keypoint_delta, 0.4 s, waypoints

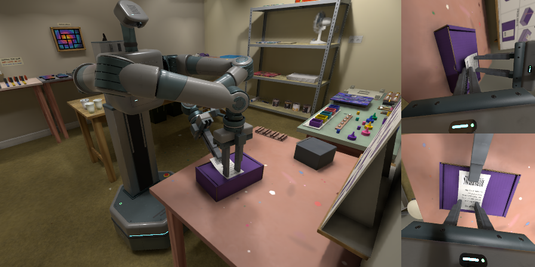R 97 444 585, 0 100 -1, 86 0 52, 40. L 54 433 660, 43 58 -69, 30 -82 -50, 6. Base. Camera 524, -1 45 89, 100 3 0

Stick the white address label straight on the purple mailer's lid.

R500504499496501499503501504 L492488516502497498499504503 B500500500
